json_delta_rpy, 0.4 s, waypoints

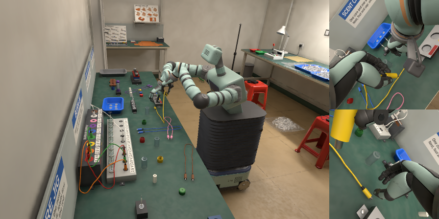R 625 -15 71, 0 -1 -100, 97 25 0, 21, tips 13 23 104, 20 56 105, 5 56 105. L 563 67 163, -10 -3 -99, -97 22 9, 6, tips 12 -30 104, 19 -48 105, 5 -48 104. Base. Camera 906 1446 747, -21 -87 -45, -98 21 5

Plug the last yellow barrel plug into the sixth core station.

{"right": {"position": {"x": 4.5, "y": -18.8, "z": 13.8}, "rotation": {"roll": -0.4, "pitch": 0.0, "yaw": 0.0}, "thumb": {"thumb_x": -0.1, "thumb_y": 0.1, "thumb_z": 0.0}, "index": {"index_x": 0.0, "index_y": 0.5, "index_z": 0.1}, "middle": {"middle_x": -0.1, "middle_y": 0.0, "middle_z": 0.2}}, "left": {"position": {"x": -0.5, "y": -0.4, "z": 0.4}, "grip": 0.00, "thumb": {"thumb_x": 1.6, "thumb_y": -7.1, "thumb_z": -2.0}, "index": {"index_x": -1.0, "index_y": 5.3, "index_z": -1.8}, "middle": {"middle_x": -0.1, "middle_y": 3.0, "middle_z": -0.7}}, "base": {"forward": -0.5, "left": -0.6, "turn_left": 0.0}}
